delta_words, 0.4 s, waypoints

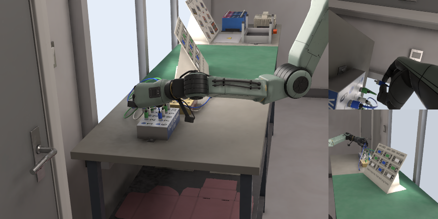R -95 550 1531, -24 44 86, -97 -8 -23, 0, tips 22 42 128, 24 67 131, 8 54 76, -14 52 67. Base. Camera 673, -1 35 94, 100 4 0

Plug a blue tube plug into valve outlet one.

R left 5 down 19 away 9 tipaway 1 open 1t503510496i503489494m500501499r500500499 B500500500
